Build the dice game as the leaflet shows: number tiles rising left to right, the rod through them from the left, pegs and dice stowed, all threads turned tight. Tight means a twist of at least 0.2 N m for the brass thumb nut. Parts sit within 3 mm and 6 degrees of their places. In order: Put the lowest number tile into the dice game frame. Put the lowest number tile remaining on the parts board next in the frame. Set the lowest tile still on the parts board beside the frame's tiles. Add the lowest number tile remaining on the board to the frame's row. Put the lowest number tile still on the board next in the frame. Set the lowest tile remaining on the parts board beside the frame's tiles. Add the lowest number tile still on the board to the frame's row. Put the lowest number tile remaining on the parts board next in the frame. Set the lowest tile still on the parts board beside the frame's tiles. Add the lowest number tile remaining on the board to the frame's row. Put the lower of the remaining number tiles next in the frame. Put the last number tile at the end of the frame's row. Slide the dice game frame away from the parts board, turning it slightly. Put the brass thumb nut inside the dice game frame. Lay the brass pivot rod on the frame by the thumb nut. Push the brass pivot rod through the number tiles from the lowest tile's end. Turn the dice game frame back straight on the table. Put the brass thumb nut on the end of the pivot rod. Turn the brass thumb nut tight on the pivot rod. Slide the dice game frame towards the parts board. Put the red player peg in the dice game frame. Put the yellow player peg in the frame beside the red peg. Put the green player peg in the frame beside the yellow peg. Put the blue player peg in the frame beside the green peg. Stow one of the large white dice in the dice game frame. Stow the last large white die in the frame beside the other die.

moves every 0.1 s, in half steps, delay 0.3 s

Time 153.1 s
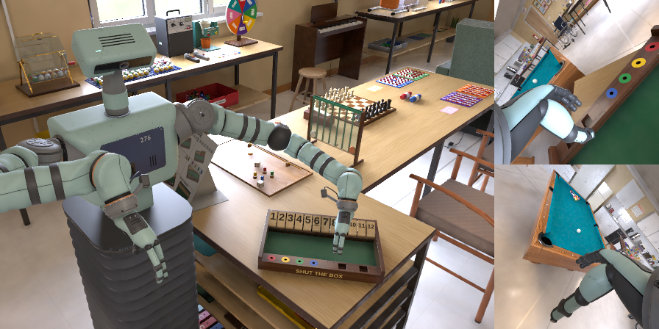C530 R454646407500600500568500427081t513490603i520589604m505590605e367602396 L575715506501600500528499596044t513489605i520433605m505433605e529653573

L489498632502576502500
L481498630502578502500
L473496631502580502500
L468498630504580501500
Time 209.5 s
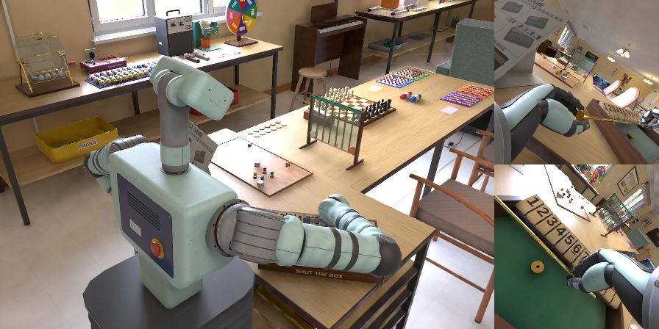C530 R565721523500600500516500599000t513537604i520544605m506543605e578659429 L474720538596521483483500401016t513475605i520445605m506446605e379671549

R414496536 L415496534
R414496536 L415496534
R415496534 L415498534
R415496534e458512557 L415498534
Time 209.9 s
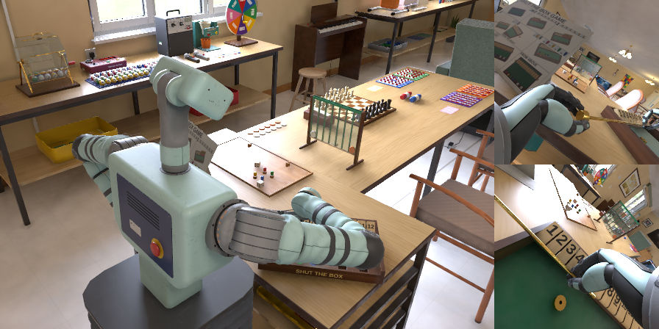C530 R546721532500600500516501599000t513537604i520544605m506543605e573665440 L455720546596521484483500401016t513475605i520445605m506446605e372657551

R415496534e454508558 L417498533
R415498534e449510557 L415498534
R415500534502498500500 L415498534500498500500
R418500535 L419500531
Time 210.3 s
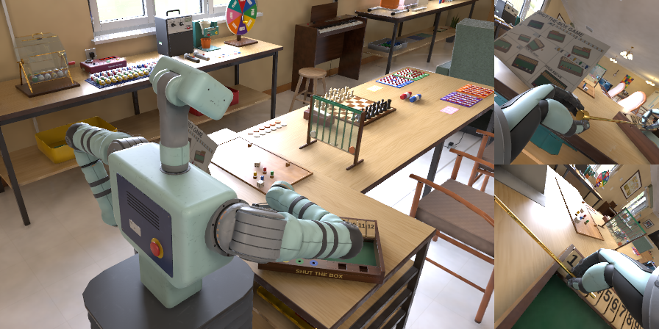C530 R527721540500600499516501599000t513537604i520544605m506543605e564669452 L436720554596521484483500401016t513475605i520445605m506446605e369646551

R433510528 L434512525
R458532514 L458534516e498536492
R481542504 L481542506e503546493
R494534501 L496534499e503540493
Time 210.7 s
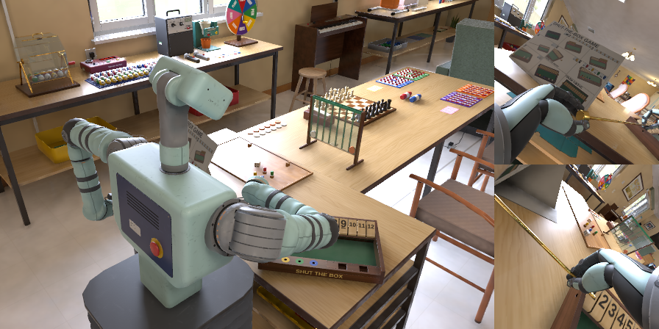C530 R508722548500600500515500599000t513537604i520544605m506543605e552671464 L417721562596521484484500401016t513475605i520445605m506446605e368642550

R500522498 L501520496e501524494
L501508496e502512498
Le502504502
hold
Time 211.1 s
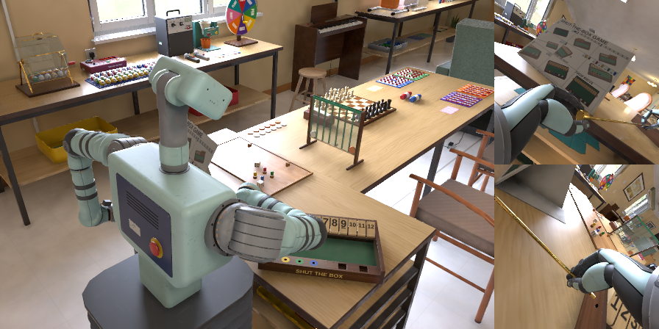C530 R504731550500600500515500599000t513537604i520544605m506543605e545675467 L413729564597520484484500401016t513475605i520445605m506446605e368650548

hold
hold
L502496498
R501496496
L501496496
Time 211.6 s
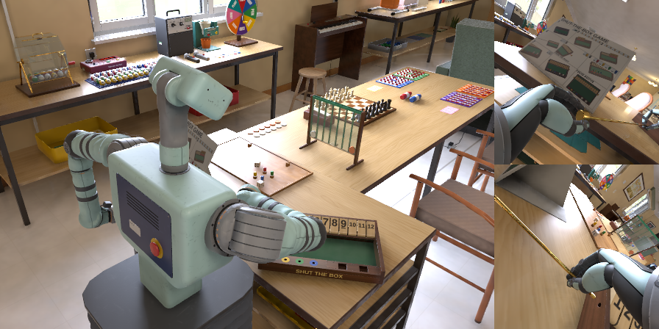C530 R504731550500600500515500599000t513537604i520544605m506543605e545675467 L413730564597521485484500401016t513475605i520445605m506446605e368652548

L501496496
hold
hold
R503498495 L503496497
R506498492 L507496494
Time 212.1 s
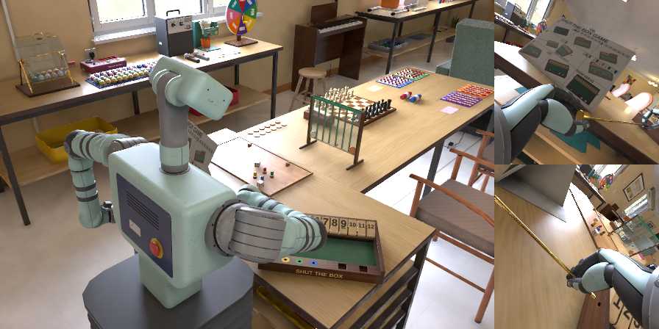C530 R504731550500600500515500599000t513537604i520544605m506543605e545675467 L413730564597521485484500401016t513475605i520445605m506446605e368652548

R508498492500500502500 L509496494
R511496493 L511496493
R511496495 L511496495
R509496496 L509496496
R509496496 L509496496
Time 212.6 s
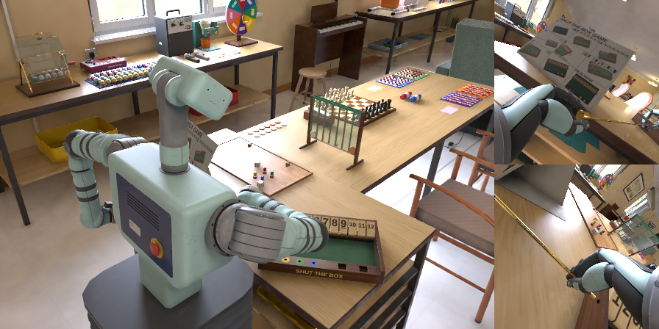C530 R506732549499600500515500599000t513537604i520544605m506543605e546676466 L415730563597521485484500401016t513475605i520445605m506446605e368652548

R509496496 L509496496
R507496496 L509496496
R507498496 L509496496
R509498496 L509496496t502493498
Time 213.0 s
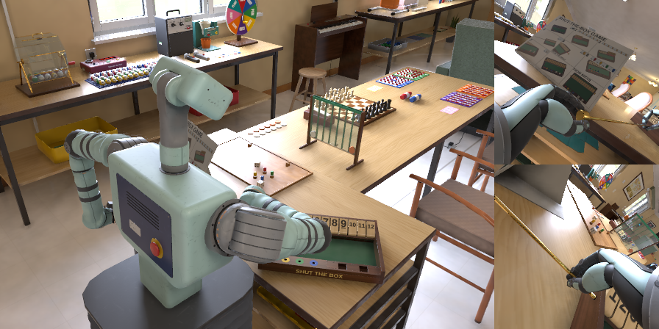C530 R508732548499600500515500599000t513537604i520544605m506543605e548675465 L417730563597521485484500401016t513475605i520445605m506446605e369652549

R511496495 L510496498
R511496495 L512496497
R511496495 L511496495
R511496495 L511496493
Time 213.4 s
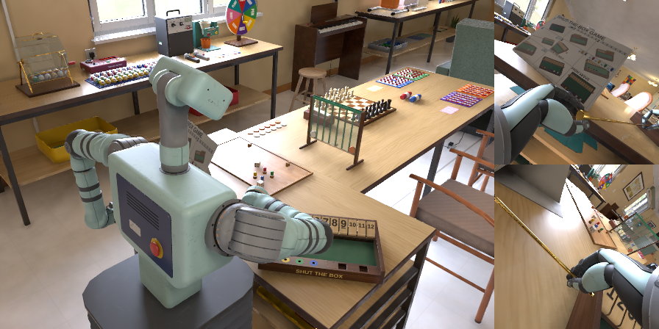C530 R510732548499600500515500599000t513537604i520544605m506543605e549675464 L419730562597521485484500401016t513474604i520445605m506446605e369652549

R509498496 L511496495
R511498495 L509498496
R511496495 L509498496
R509496496 L509496496
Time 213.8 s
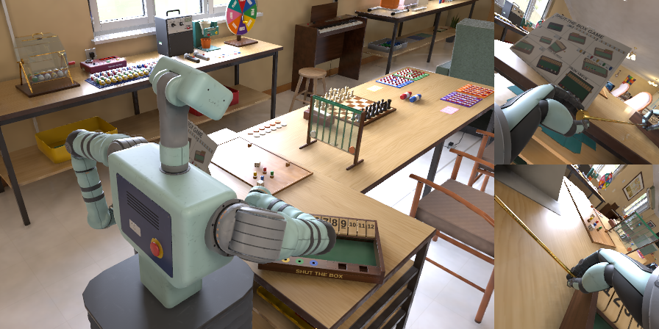C530 R512732548499600500515500599000t513537604i520544605m506543605e550675463 L422730562597521485484500401016t513474604i520445605m506446605e369652549

hold
hold
hold
R500498498t500502499i499498500m500499500 Lt501491498i499505499
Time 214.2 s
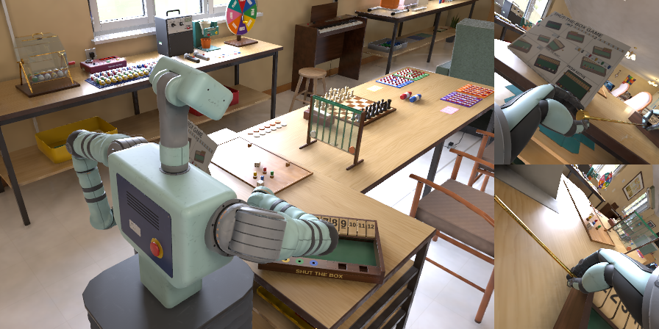C530 R515732547499600500515500599000t513537604i520544605m506543605e552675462 L424730562597521485484500401016t514474604i520445605m506446605e369652549

Rt500498500i500501500m500501500 Lt502484495i499509498m499507498
Rt500493500i500505500m500506500 Lt503477491i498513496m499510496
Rt500490500i501508500m500509500
Rt500486500i500514500m500514500 Lt503477491i498513496m500510496
R500492498t500483500i500516500m500516500
R500474498t500482500i499518500m500517500e505484505 Lt502477491
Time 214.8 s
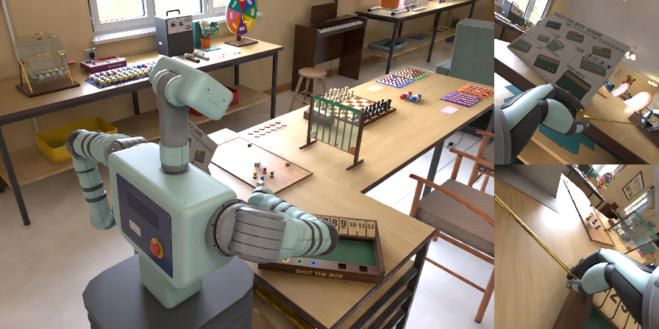C530 R515732547499600500515500599001t513533604i520547605m506547605e552675462 L424730562597521485484500401014t514473604i520446605m505447605e369652549

R503454495t500482500i500518500m500517500e515476505
R514432482i500511500e531470493 Lt502479492i498512496m499508497
R533420466m500506500e548464479 L502496498t502480493
R561438443 L507496496500500502500t502481493i499511496m500508497
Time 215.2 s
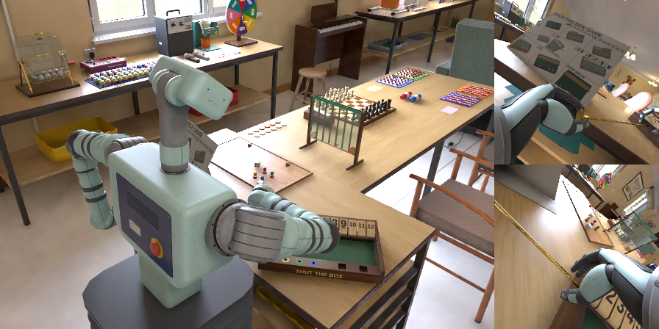C530 R515728548499600500515500599040t513514604i520566605m506566605e552673462 L424730562597521485484500401014t513473604i520446605m505447605e369652549

R581468422 L515496494
R589488414 L527496492t502482493m500507497
R592496411 L539496491i498510497
R592498411498502498500 L547496491
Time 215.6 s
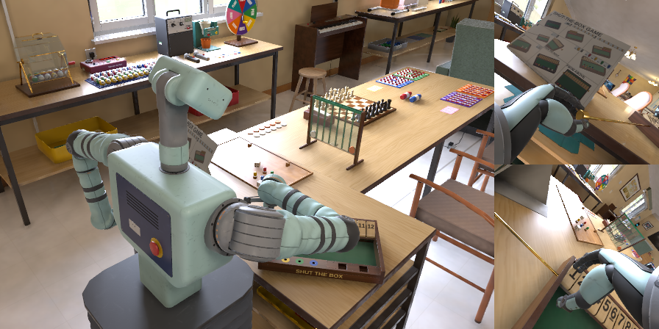C530 R525715538499600501515499599057t513505604i520574605m506574605e563667456 L425730562596521485484500401014t513473604i520446605m505447605e370652549

R590498411e542468398 L553496490t502481493
R590498411e534462398 L557496489
R591504413e523462396 L559496489t502480493i498512497m500508497
R586522419 L559496489
